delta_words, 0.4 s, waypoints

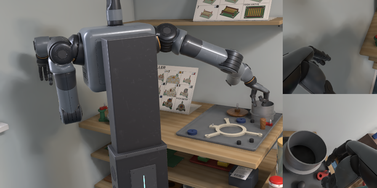R 601 611 1715, -1 100 0, 100 1 3, 15, tips 16 25 123, 25 68 125, 6 44 75, -13 40 67. L -488 382 1628, 0 100 0, 35 0 -94, 96, tips 17 13 122, 29 -106 123, 6 -107 125, -18 -107 121. Base. Camera 1530, -2 29 96, 100 7 0

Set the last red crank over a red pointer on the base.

R right 45 down 29 near 40 cw 7 tipright 1 open 1t500500500i500500500m500500500r500500499 L right 0 B500500500
